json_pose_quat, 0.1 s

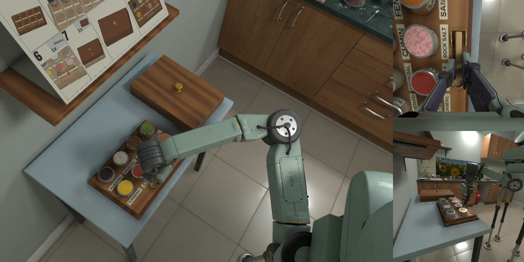R 654 -160 816, -5 -21 -98, -97 24 0, 11. Base. Camera 535 190 1775, 5 -50 -86, -94 -32 13
{"arm": {"position": [0.654, -0.160, 0.816], "rotation": [0.082, 0.612, -0.784, 0.067], "gripper": 0.011}, "base": [0.000, 0.000, 0.000]}

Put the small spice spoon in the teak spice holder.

{"arm": {"gripper": 0.007}}
